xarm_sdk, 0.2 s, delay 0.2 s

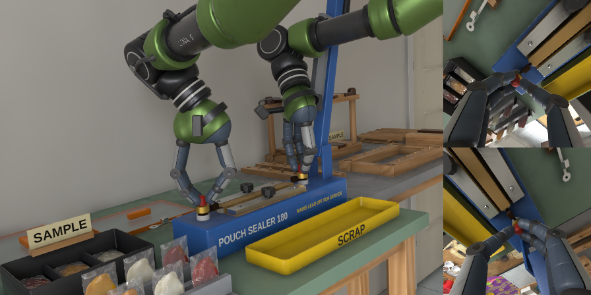R 460 -121 95, 5 -7 -100, 88 -46 8, 5, tips 0 -12 145, 12 10 147, -12 11 147. L 459 131 96, 6 5 -100, -76 -64 -8, 5, tips 0 12 145, 12 -11 146, -12 -9 146. Base. Camera -113 570 292, 75 -64 -17, -66 -75 -9
right.set_servo_cartesian([459.8, -120.6, 95.3, 175.5, 2.1, 62.2])
right.set_gripper_position(34)
right.move_thumb(0.0, -11.6, 145.1)
right.move_index(11.5, 10.2, 146.7)
right.move_middle(-11.5, 10.8, 146.6)
left.set_servo_cartesian([458.7, 131.1, 95.5, -175.6, 0.3, -49.7])
left.set_gripper_position(34)
left.move_thumb(0.0, 11.8, 144.9)
left.move_index(11.5, -11.3, 146.4)
left.move_middle(-11.5, -9.3, 146.3)
base.move(0.0, 0.0, 0.0)

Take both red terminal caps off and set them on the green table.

right.set_servo_cartesian([459.8, -120.7, 101.7, 175.5, 2.1, 62.2])
right.set_gripper_position(0)
right.move_thumb(0.0, -8.5, 144.4)
right.move_index(11.5, 5.6, 145.9)
right.move_middle(-11.5, 6.5, 145.8)
left.set_servo_cartesian([458.9, 131.7, 101.4, -175.6, 0.3, -49.7])
left.set_gripper_position(0)
left.move_thumb(0.0, 7.6, 143.1)
left.move_index(11.5, -7.5, 145.2)
left.move_middle(-11.5, -5.7, 144.7)
base.move(-0.1, 0.1, 0.0)
